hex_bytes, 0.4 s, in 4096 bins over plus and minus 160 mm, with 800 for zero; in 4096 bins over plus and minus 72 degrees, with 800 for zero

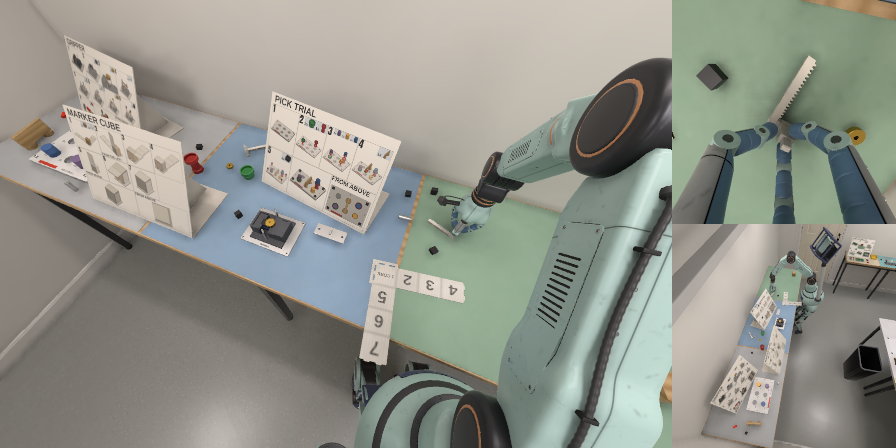R 378 671 392, 0 100 0, 68 0 73, 16, tips 0 -17 147, 13 8 147, -13 8 147. Base. Head 5 59. Camera 706, 0 86 52, 100 0 0

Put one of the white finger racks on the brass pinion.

800800800800800800FFF8008367E87AE7D47D88507D47D8800800800800800
